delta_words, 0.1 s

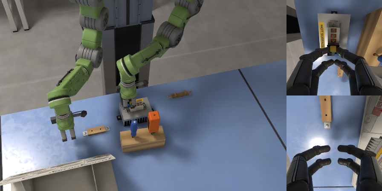R -264 1237 696, 0 100 0, 28 0 -96, 16, tips 18 -16 131, 18 16 131, -18 16 130, -18 -16 131. L -15 1202 834, 0 100 0, 28 0 -96, 16, tips 19 12 147, 18 -19 146, -18 -7 146, -18 8 146. Base. Camera 1319, 4 81 59, 100 -5 0

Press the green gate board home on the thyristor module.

R right 0 open 1t500500500i500500500m500500500r500500500 L up 8 tipaway 0 open 13t500510499i500492500m500488500r500511500 B500500500
